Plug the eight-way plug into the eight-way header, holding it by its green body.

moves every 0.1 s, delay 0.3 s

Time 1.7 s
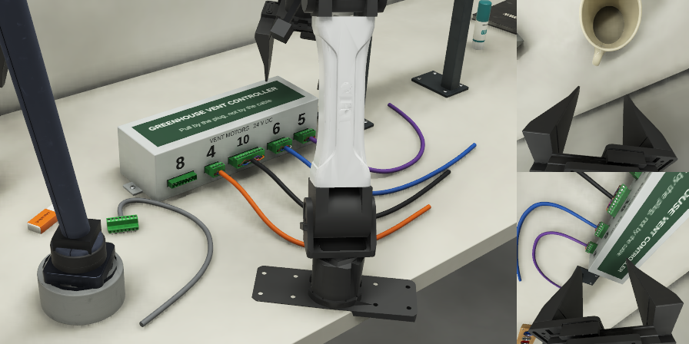C532 R520641539499600501401499511075 L403641530501600501401501512075

hold
R496500496500495500500
R489500490499486501500
R478501482499472501500
R468502475498457502500
R461503470498446503500
R459504469499439504500
R458503470500435505500
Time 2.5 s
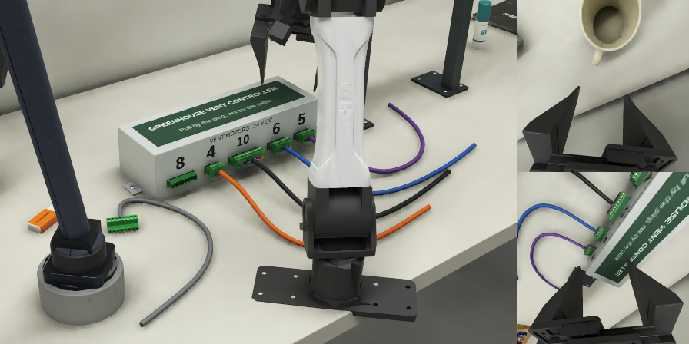C532 R516642535499600499400499498075 L403641530501600501401501512075

R457500470501434506500
R457497471503433507500
R457495470504434508500
R457494469505434509500
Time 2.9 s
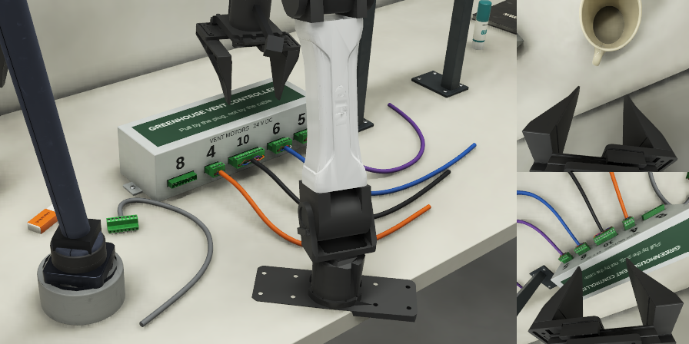C532 R503643526498600496416496445075 L403641530501600501401501512075

R457495469505434510500
R457497469506434510500
R457500469506433510500
R457503469506433509500
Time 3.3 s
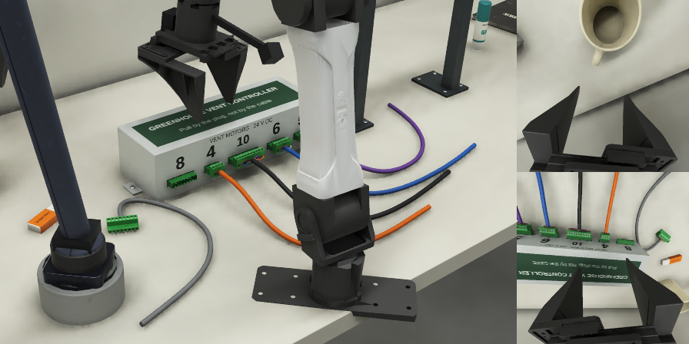C532 R488641514494600497472495404075 L403641530501600501401501512075

R457507470506433508491
R459512471506433507500
R461517472505433505500
R464525472505432502500
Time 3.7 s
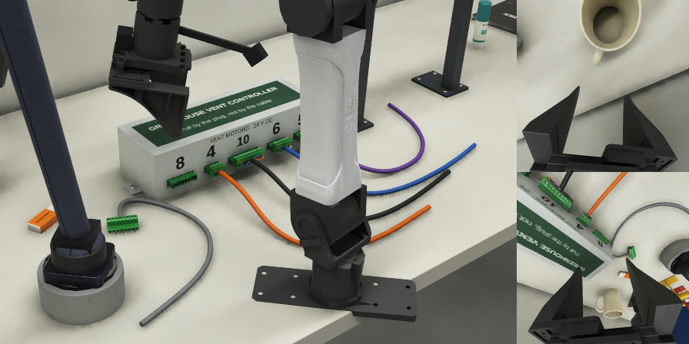C532 R478641505489599496526499404075 L403641530501600501401501512075

R467532473504432500500
R472537475503437498500
R477537480502445497500
R482531486502457498500
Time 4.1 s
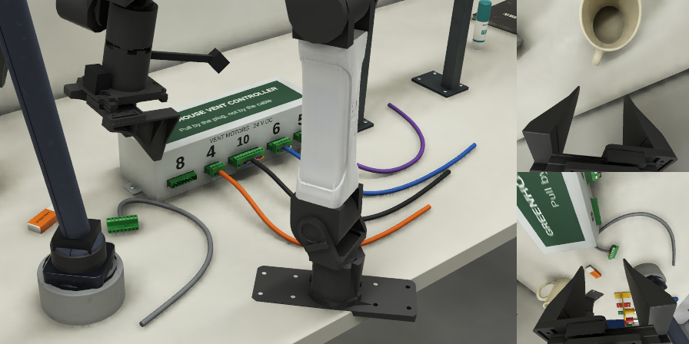C532 R467648494492599492582502443066 L403641530501600501401501512075

R487524492502468499500
R491516497502479500500
hold
R495505502
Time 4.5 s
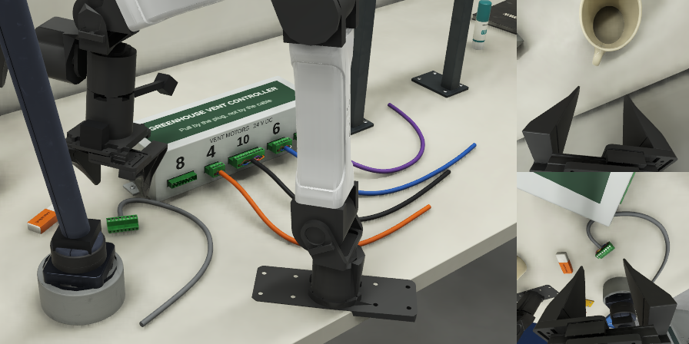C532 R463657488500599490598498483066 L403641530501600501401501512075

R496502502501496501500
hold
hold
R499501502501498500500
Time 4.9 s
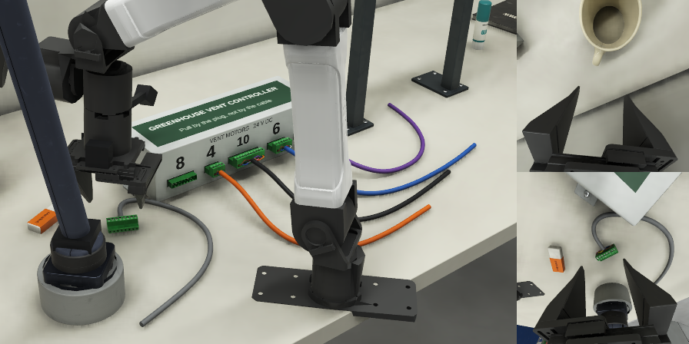C532 R461660487501600491600499495066 L403641530501600501401501512075

R500501502504495501500
R501503503507491501500
R502507503510488501500
R501511505511486501500
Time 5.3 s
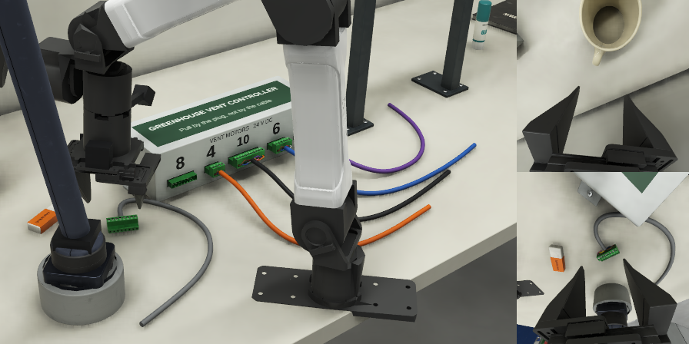C532 R461661487501600491600499497066 L403641530501600501401501512075

R500517506511487501500
R497521507509489501500
R495518507507492502500
R493514506
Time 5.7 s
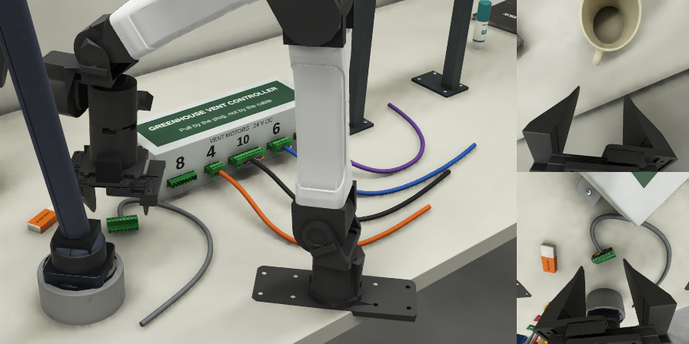C532 R464665487504600499600496508066 L403641530501600501401501512075

hold
hold
hold
hold
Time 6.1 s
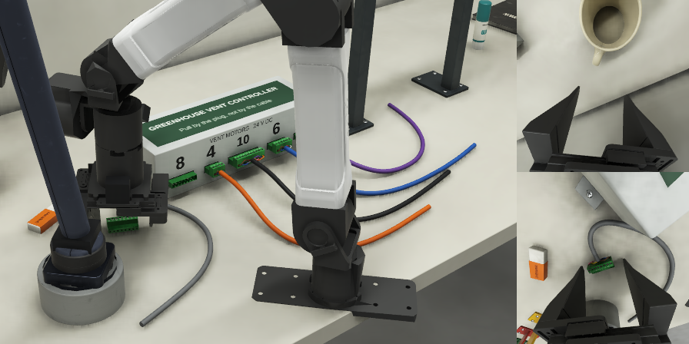C532 R464669488503600502599497513066 L403641530501600501401501512075

hold
hold
R499501502502499500460
R499501502502499500460
R499501502501499500460
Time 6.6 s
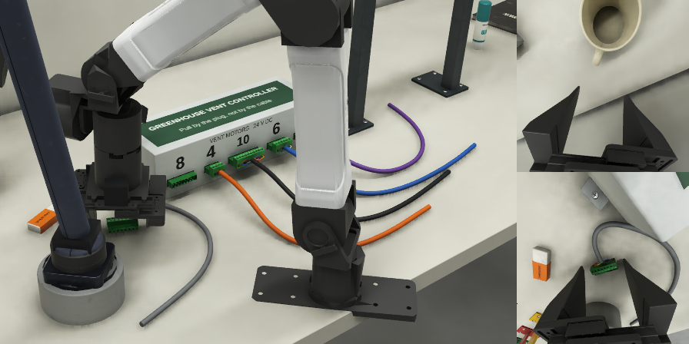C532 R463669488502600503599498513066 L403641530501600501401501512075

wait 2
R499500501501499500460
R499500501501499500490
R499500501501499500490
R499500501501501500490
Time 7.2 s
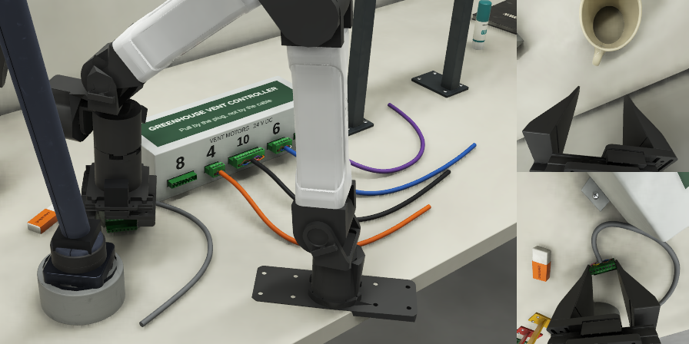C532 R463669488502600504599498514042 L403641530501600501401501512075

R502496502500507501500
R505492504499516503500
R512488505498530504500
R518486503496542505500
R524487501495552505500
R529489497494559504500
R534492494493562502500
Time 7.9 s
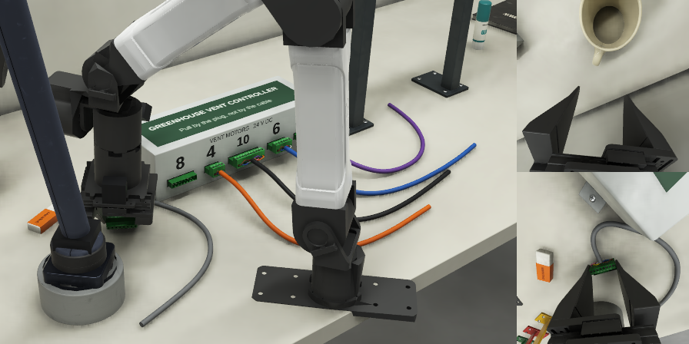C532 R463667490499600504600501501042 L403641530501600501401501512075

R538494490493565500500
R541496489493566498500
R542497487493566496500
R544498487493567495500
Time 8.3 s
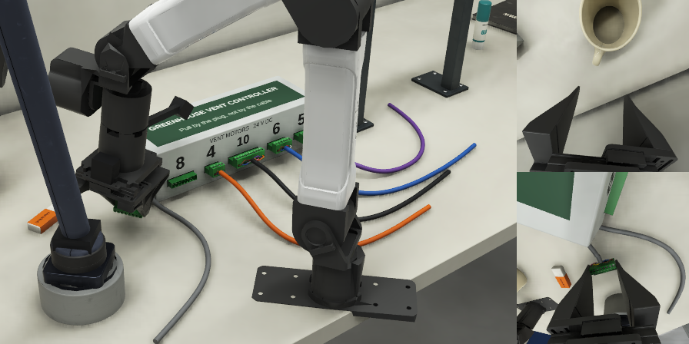C532 R468663490492600501589508455042 L403641530501600501401501512075

R546500486493567493500
R545501485493566491500
R538502486494565492500
R532504487495564493500
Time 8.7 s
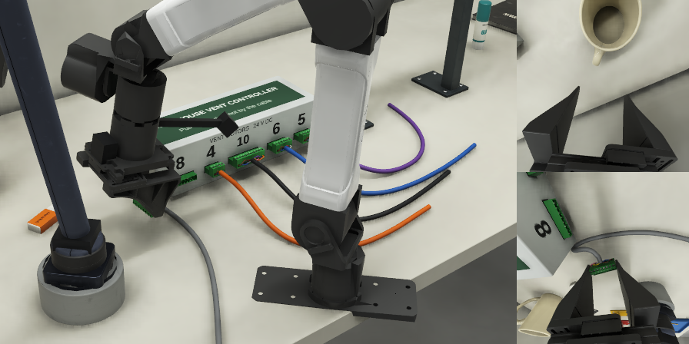C532 R476662489490599501551506414042 L403641530501600501401501512075

R528506487496562493500
R523507488497555493500
R517507489498544493500
R509506492499522495500
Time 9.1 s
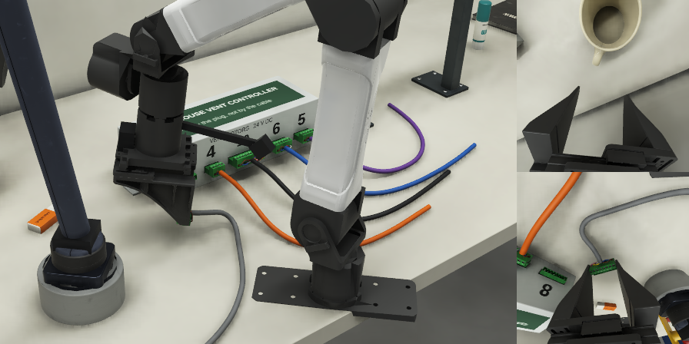C532 R488664486497600498488498401042 L403641530501600501401501512075

R502504495500499496500
R496504498500478498500
R491503501501462499500
R488502504501452500500
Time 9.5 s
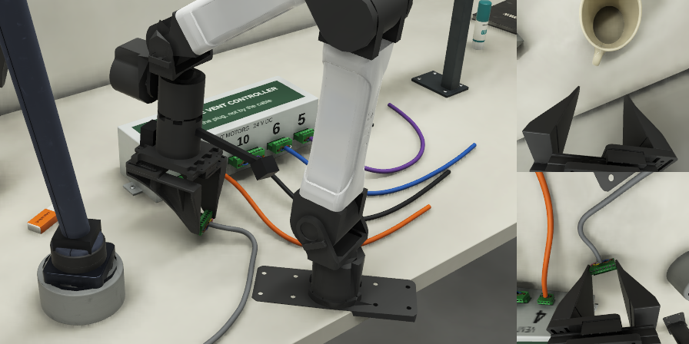C532 R492665483501600496458497409042 L403641530501600501401501512075

R485502506501448500500
R485502507501452500500
R486502507501459500500
R489505507501471500500
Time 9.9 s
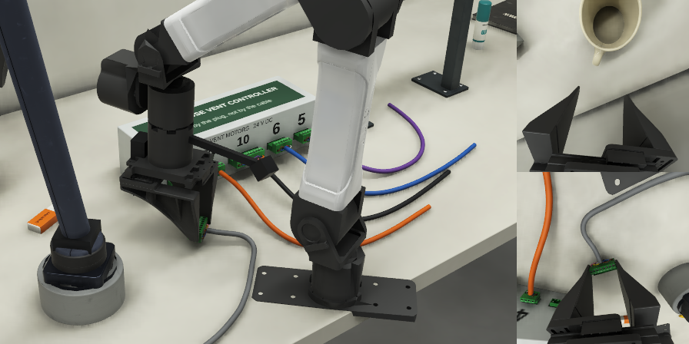C532 R489666482504600496487497401042 L403641530501600501401501512075

R493507507502481501516
R495507506
R497505505502494501500
hold
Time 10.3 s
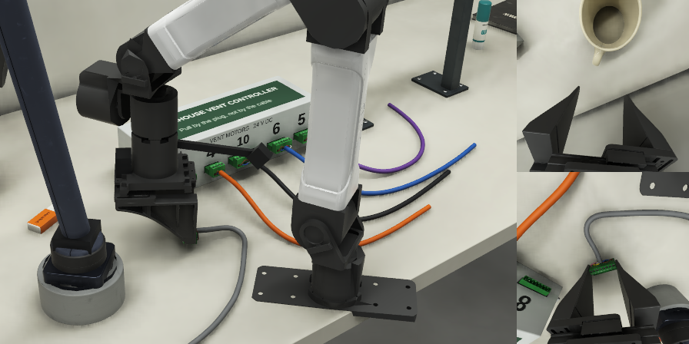C532 R486667482505600497523496403042 L403641530501600501401501512075

hold
hold
hold
R498499502499499505500
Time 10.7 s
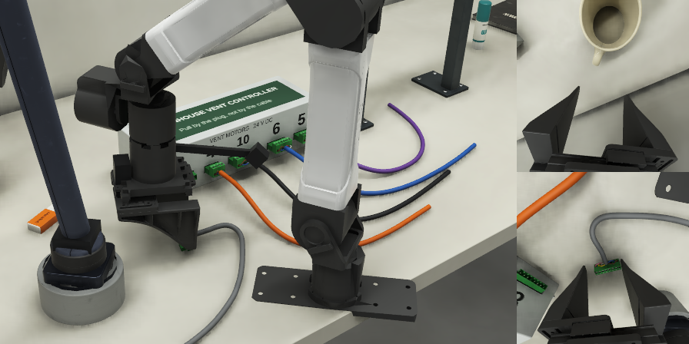C532 R485668483505600498529497404058 L403641530501600501401501512075

R498498501497498510500
R498496499494497517500
R497496498492495523500
R496498496490494527500
R494499495490492529500
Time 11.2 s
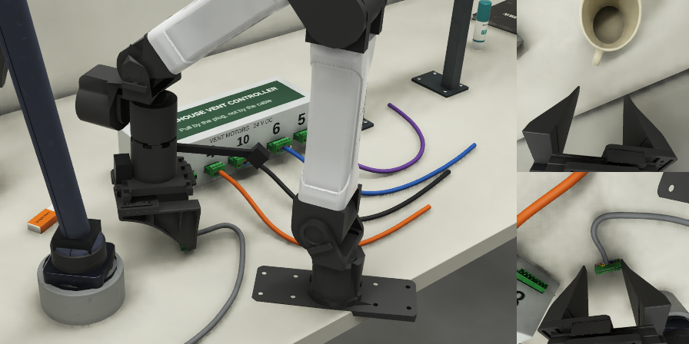C532 R486668483501600498528497404058 L403641530501600501401501512075

R492501495491492527500
R490501496493492523500
R489500497495493517500
hold
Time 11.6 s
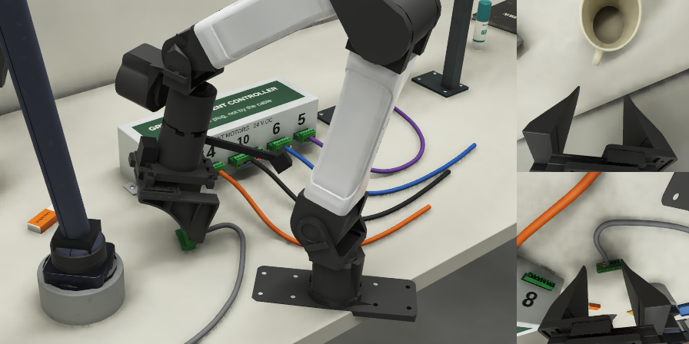C532 R488667483479597491530497405058 L403641530501600501401501512075

hold
hold
hold
hold
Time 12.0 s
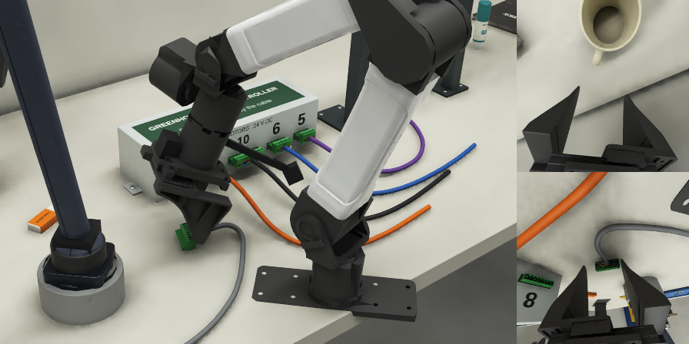C532 R487668482466593486534498406058 L403641530501600501401501512075

hold
R499502495499501501500
R500505491497502500500
R500505491497503500500
hold
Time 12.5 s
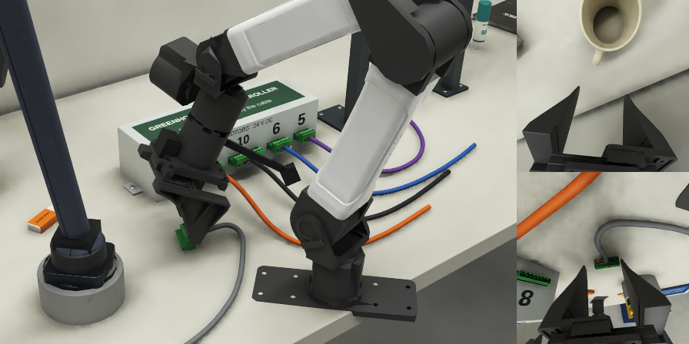C532 R486668482464592485536498407058 L403641530501600501401501512075

hold
hold
hold
R498500500500502501500
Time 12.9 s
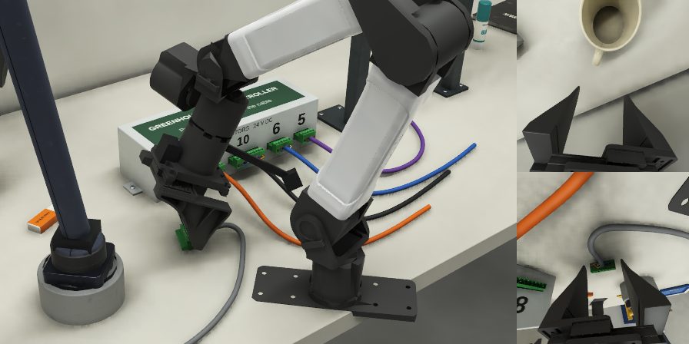C532 R487669480465592483534496406058 L403641530501600501401501512075

R498501500500503501460
R498501501500503501460
R498501501501503501460
R498501501501502501490
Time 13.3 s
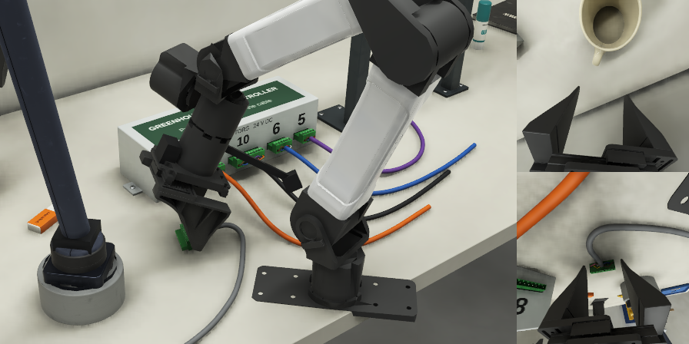C532 R487669480465592484533496406056 L403641530501600501401501512075

R498500501501502500490
R498496503501504500490
R498492505502508500500
R498489510503514501500
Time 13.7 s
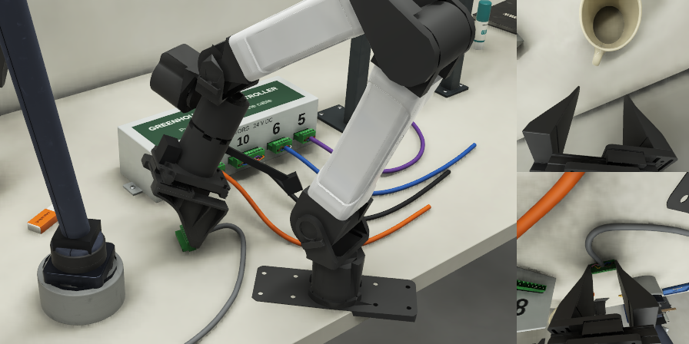C532 R487669480464592485532496405040 L403641530501600501401501512075

R499488513504522501500
R499488518505530501500
R497489522506538502500
R495488527507543505500
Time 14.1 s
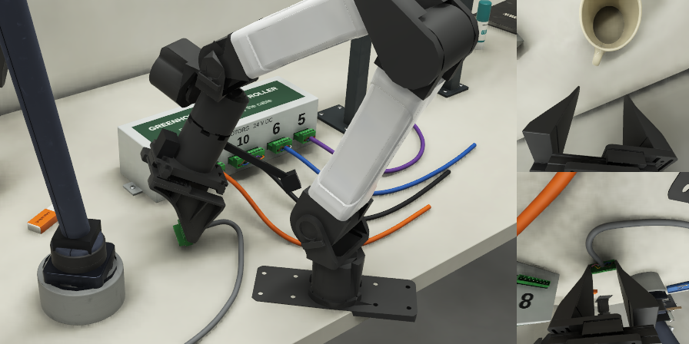C532 R486666482461592491521499402040 L403641530501600501401501512075

R494487529507547507500
R495486530507549509500
R497486528506550510500
R500487525505550511500
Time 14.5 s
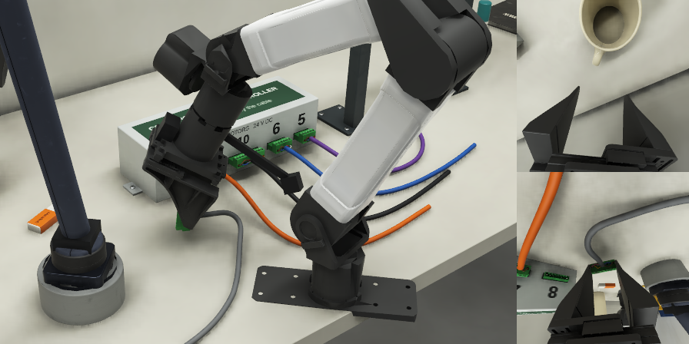C532 R485664487459591507491504400040 L403641530501600501401501512075

R503488522504548512500
R504490518503544512500
R504493515502538512500
R502496511502529510500
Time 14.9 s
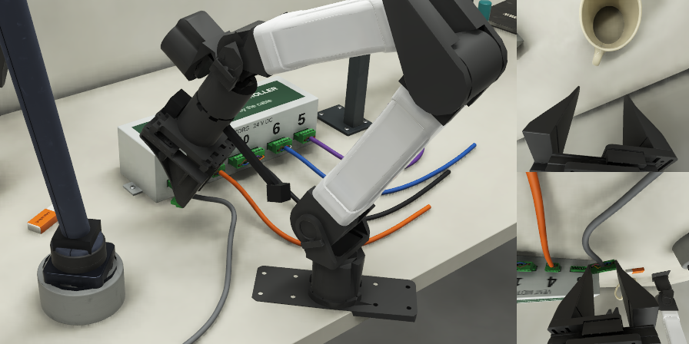C532 R486660493459586529450506413040 L403641530501600501401501512075

R501498509501521508500
hold
R498499506501509504500
R498499505
